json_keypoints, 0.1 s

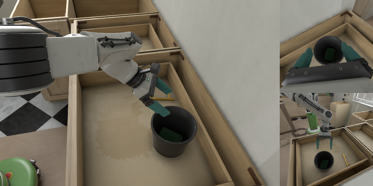R 932 -64 259, 71 -29 -64, -38 -93 1, 94. Camera 738 -488 779, 16 67 -73, 98 -21 2
{"arm": {"points": [846.7, -28.9, 336.0, 953.0, -11.5, 258.5, 910.2, -116.6, 259.3]}}

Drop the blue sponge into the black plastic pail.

{"arm": {"points": [828.2, -21.1, 359.5, 934.6, -3.9, 282.1, 891.7, -109.0, 282.8]}}
